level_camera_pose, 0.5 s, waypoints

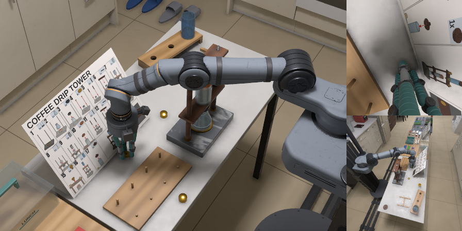R -160 1356 1043, 0 100 0, -98 0 19, 23. Base. Camera 1369, 0 74 67, 100 0 0
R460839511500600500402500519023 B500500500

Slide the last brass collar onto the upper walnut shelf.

R460836511499600500402499519018 B500499500
